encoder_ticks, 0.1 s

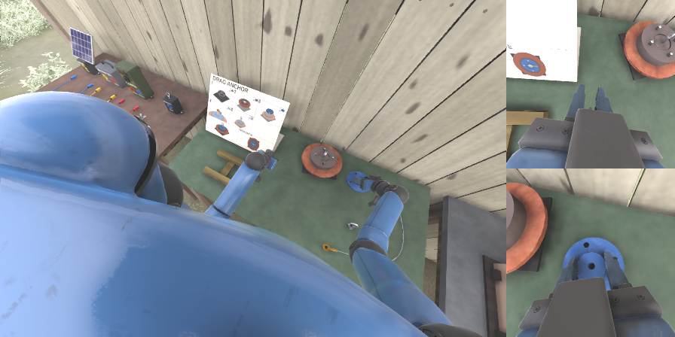R joints 17 23 61 32 -58 -55, 673 -293 27, 57 30 -77, 46 -89 0, 51. L joints -8 -9 117 -1 -68 1, 513 154 117, 64 -9 -76, -13 -99 0, 23. Torso joints 774. Base. Camera 86 31 831, 41 22 -88, 47 -88 0
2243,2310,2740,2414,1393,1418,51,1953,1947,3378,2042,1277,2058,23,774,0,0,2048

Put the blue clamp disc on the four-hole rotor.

2242,2300,2789,2402,1361,1442,41,1953,1946,3379,2042,1277,2057,23,774,0,0,2048
